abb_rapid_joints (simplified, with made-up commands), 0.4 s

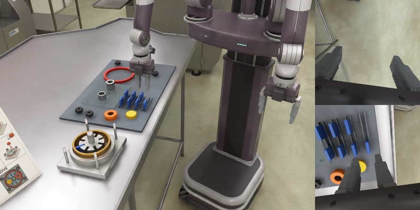R joints 9 34 32 98 0 16 -29, 414 -243 938, 0 0 -100, -34 94 0, 30. L joints 21 26 27 108 0 19 -21, 377 312 992, 0 0 -100, 0 100 0, 94. Torso joints 828. Base. Camera 1296 517 1630, -65 -51 -56, -60 80 -3
T_ROB_R: MoveAbsJ [8.8,34.3,32.2,97.8,0.1,15.5,-28.8], v10, fine, tool0;
T_ROB_R: g_MoveTo 29.8;
T_ROB_L: MoveAbsJ [21.3,26.0,27.1,107.9,0.1,19.1,-21.4], v10, fine, tool0;
T_ROB_L: g_MoveTo 94.0;
Set_torso [827.7];
Set_base [0.0,0.0,0.0];

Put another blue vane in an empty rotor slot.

T_ROB_R: MoveAbsJ [8.8,41.8,34.0,92.9,0.0,11.1,-28.7], v150, fine, tool0;
T_ROB_R: g_MoveTo 26.8;
